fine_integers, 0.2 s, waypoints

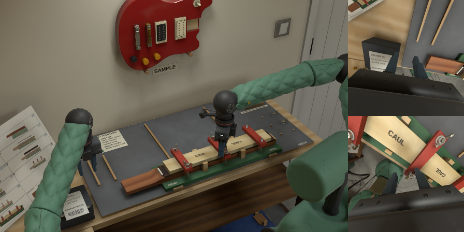R 577 16 120, 0 0 -100, 75 -66 0, 46. L 677 508 133, 0 0 -100, -1 -100 0, 38. Base. Camera -478 721 1150, 74 -35 -57, -44 -90 -1
57651,1561,12018,-28634,-12874,45,4591,67740,50756,13330,31381,-148,-4,3778,0,0,0

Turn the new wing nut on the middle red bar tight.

55841,-66,11980,-27865,-14473,47,4618,67689,50749,13368,31391,-144,9,3778,-1,-6,-2
